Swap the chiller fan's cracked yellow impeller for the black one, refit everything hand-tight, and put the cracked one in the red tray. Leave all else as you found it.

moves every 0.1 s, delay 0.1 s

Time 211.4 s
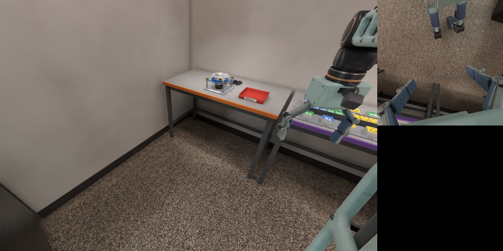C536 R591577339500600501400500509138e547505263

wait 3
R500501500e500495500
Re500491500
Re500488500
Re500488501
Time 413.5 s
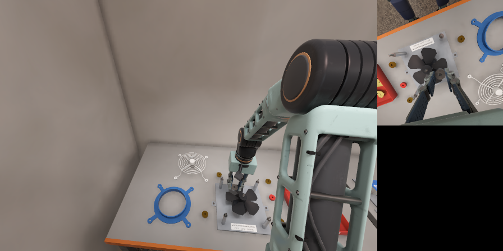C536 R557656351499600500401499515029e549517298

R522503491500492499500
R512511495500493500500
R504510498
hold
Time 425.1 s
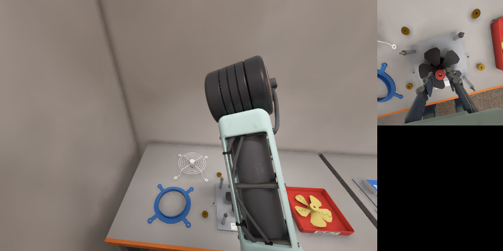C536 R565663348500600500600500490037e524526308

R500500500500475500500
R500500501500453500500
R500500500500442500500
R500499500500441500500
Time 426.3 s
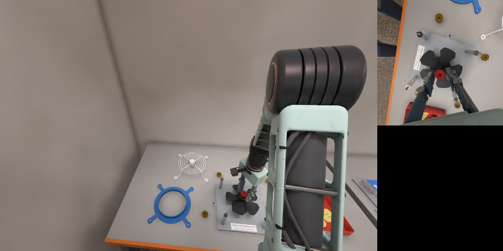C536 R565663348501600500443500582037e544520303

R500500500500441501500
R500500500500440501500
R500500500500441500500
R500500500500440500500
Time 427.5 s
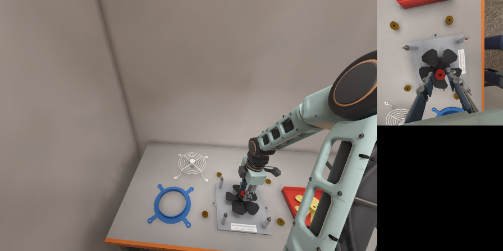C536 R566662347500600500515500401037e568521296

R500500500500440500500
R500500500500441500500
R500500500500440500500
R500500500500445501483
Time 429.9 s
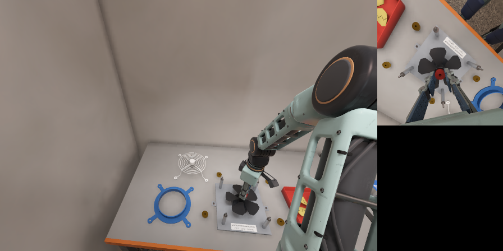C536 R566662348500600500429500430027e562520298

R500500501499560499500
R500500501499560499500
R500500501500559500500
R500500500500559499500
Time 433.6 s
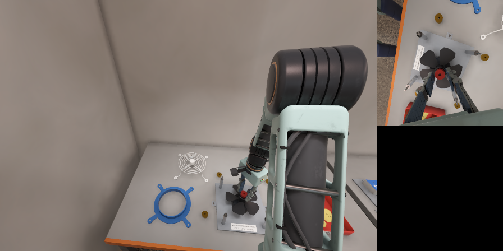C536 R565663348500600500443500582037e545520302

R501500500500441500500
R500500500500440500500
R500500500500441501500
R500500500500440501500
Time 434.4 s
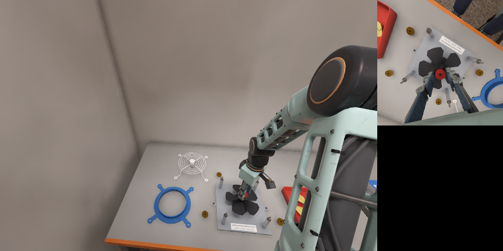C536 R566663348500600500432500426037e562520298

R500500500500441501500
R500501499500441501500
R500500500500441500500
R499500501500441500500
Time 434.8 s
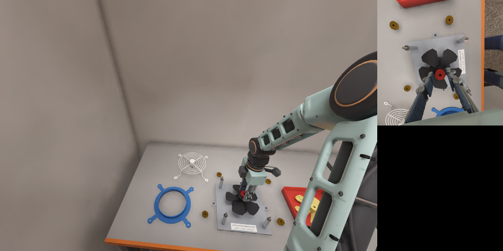C536 R566663348500600500515500401037e570522296

R500500500500441501500
R501500500500441501500
R500501500500440500500
R499500500500454500483
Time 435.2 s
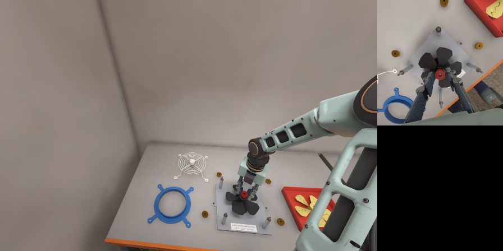C536 R566663348500600500587500451037e579524294

R499500500500477500500
R500500500
hold
hold
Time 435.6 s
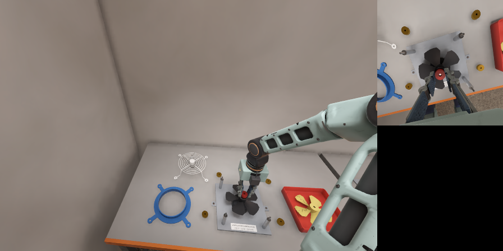C536 R566663348501600500600499491027e583526293

R500500500500500501492
R500501500500514500500
R500501500500538500500
R500501500500554500500
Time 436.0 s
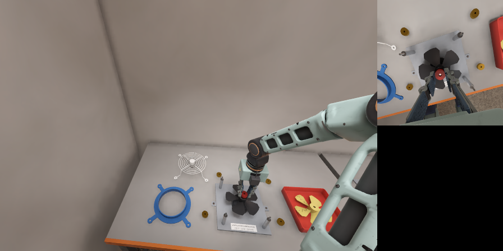C536 R565663348500600500598500483027e582526293

R500501500500559500500
R500501500500560500500
R500501500500559500500
R500501500500560500500
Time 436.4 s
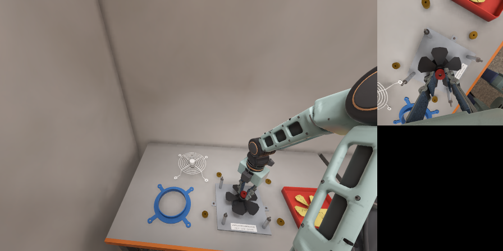C536 R566663348500600500553500415027e574523295

R500501500500560499500
R500500500500560499500
R500500500500560499500
R500500500500560499500
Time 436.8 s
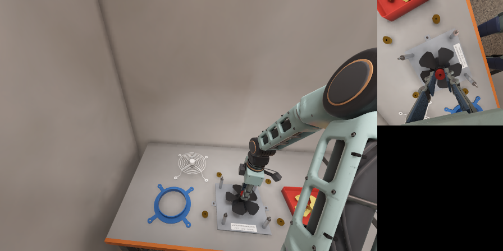C536 R566663348500600500466500406027e565521297

R500500500500560499500
R500500501500560499500
R500500501500560499500
R500500501500560499500
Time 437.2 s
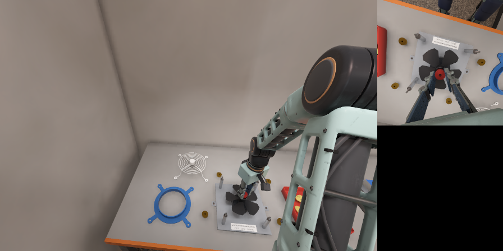C536 R566663347500600500405500468027e557520299

R500500501500559499500
R500500501500560499500
R500500501499559499500
R500500501499560499500
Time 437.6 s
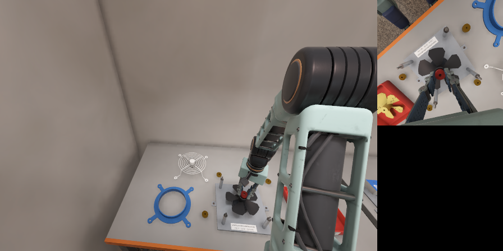C536 R565663348500600500416499554027e550520301

R501500501500559499500
R501500501500559499500
R501500501500559499500
R501500500499560499500
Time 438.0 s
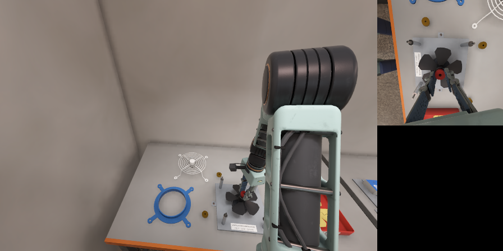C536 R565663348499600500490500599027e542521303

R500500500499561499500
R500500500499559499500
R500500500499560499500
R501500500499559499500
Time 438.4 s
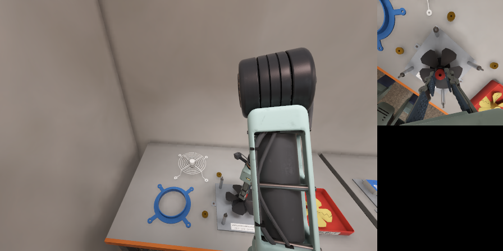C536 R565663348499600501572500570027e533523306

R500500500499559499500
R500500500499546499500
R500500500499523500500
hold
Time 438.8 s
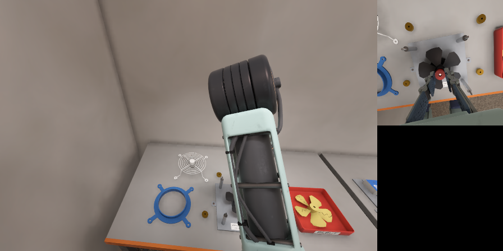C536 R565663348500600500600500495027e524526308

hold
R500500500500500500510
hold
hold
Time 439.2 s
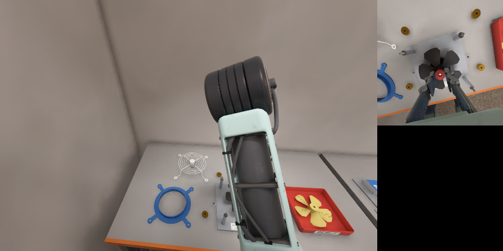C536 R565663348500600500600500490027e524526308

hold
R500500500500496500500
R500500500500475500500
R500500499499452500500
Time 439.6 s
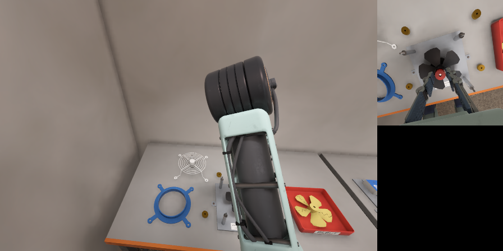C536 R565663348500600500600500492037e524526308

R500500499499442500500
R500500500500441500500
R500500500500441501500
R500500500500440501500
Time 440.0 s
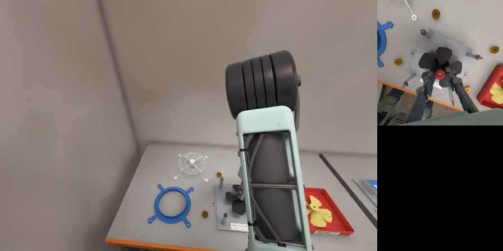C536 R565663348501600500576500565037e532523306

R500500500500440501500
R500500500500441501500
R500500500500440500500
R500499501500441500500
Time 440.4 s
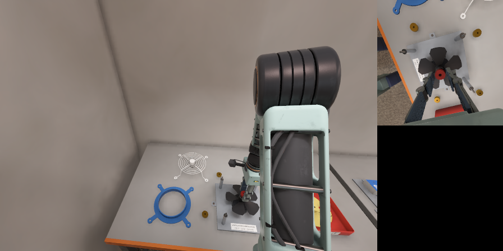C536 R565663348500600500495500600037e541521304

R500500500499441501500
R500500500499440501500
R500500500500441501500
R500500499500441500500
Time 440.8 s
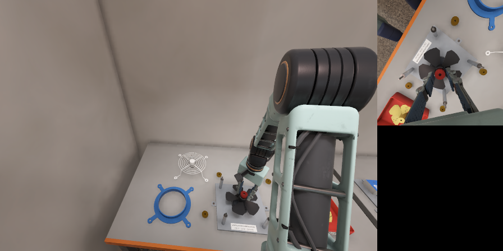C536 R565663348500600499419500559037e548520302

R500500499500440500500
R500500500500440501500
R500500500500440501500
R500500500500441500500
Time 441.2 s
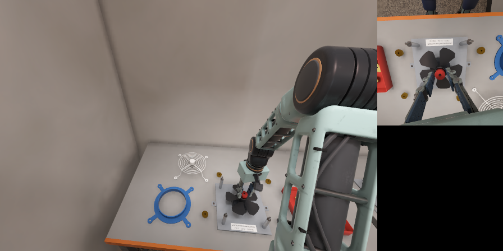C536 R566663348500600500404500474037e556520300

R500500500500441500500
R500500500499440501500
R501501500499441501500
R500501500500441500500
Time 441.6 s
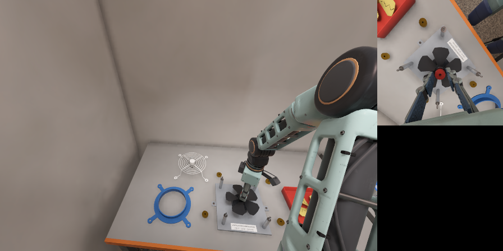C536 R566663348500600500461500408037e564521298

R499500500500441500500
R499500500500440501500
R501500500500440501500
R501500500500440501500
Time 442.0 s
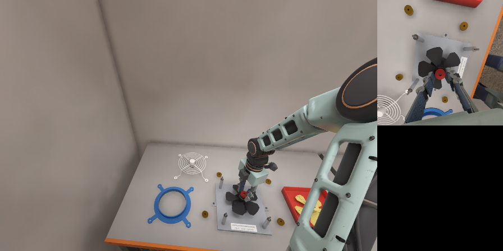C536 R566663348500600500547500412037e573523296

R499500500500440501500
R500500500500445500483
R500500500500466500500
hold
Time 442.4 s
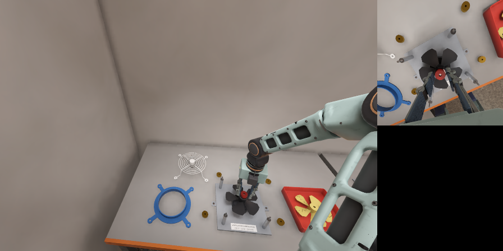C536 R566663348500600500598500480036e582526293

R500500500500498500500
hold
R500500500500500500492
R500500500500504500500
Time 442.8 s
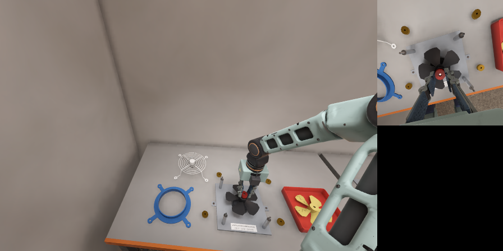C536 R566663347500600500600500491027e583526293

R500501500500524500500
R500501500500545500500
R500501500500555500500
R500501500500557499500
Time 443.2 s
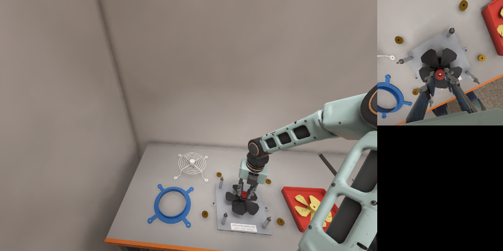C536 R566663348500600500591500458027e580525294

R500501500500557499500
R500501500500556499500
R500501500500556499500
R500501500500556499500
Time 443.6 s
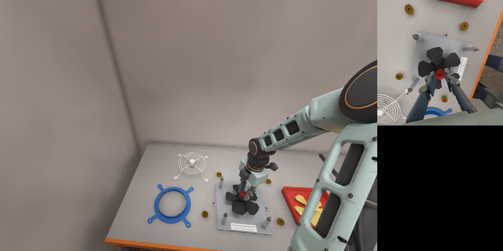C536 R566663348499600500528500404027e572522296

R500500500500556499500
R500500500500556499500
R500500500500556499500
R500500500499556499500
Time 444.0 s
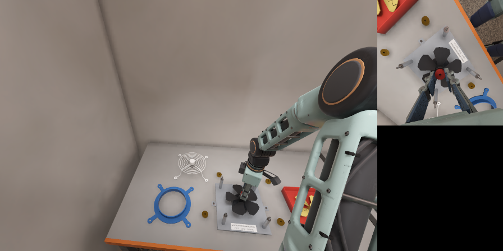C536 R566663348499600500447500415027e564520298

R500500500499556499500
R500500500499557499500
R500500500500556499500
R500500500500556499500
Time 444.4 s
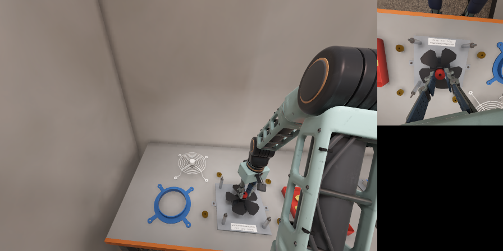C536 R566663348499600500401499484027e556520300

R500500500500556499500
R500500501500556499500
R500500501499556499500
R500500501499556499500
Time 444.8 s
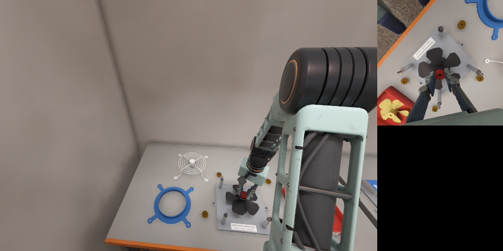C536 R565663348499600500422499563027e549520302

R500500500499556499500
R500500500499556499500
R500500500499556499500
R500500500499556499500
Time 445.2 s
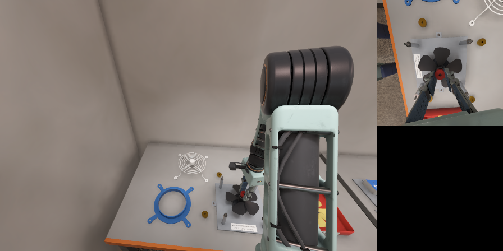C536 R565663348499600500496500600027e541521304

R500500500499556499500
R500500501499555499500
R500500500499556499500
R500500500500556499500
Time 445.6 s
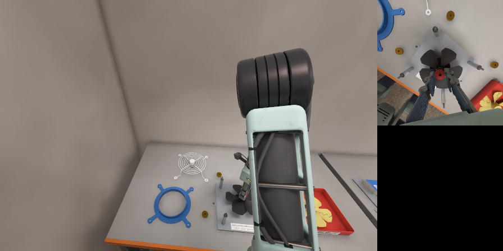C536 R565663348500600500572500569027e533523306

R500500500500557499500
R500500500500556499500
R500500500500557499500e481509505
R500500500500553499500
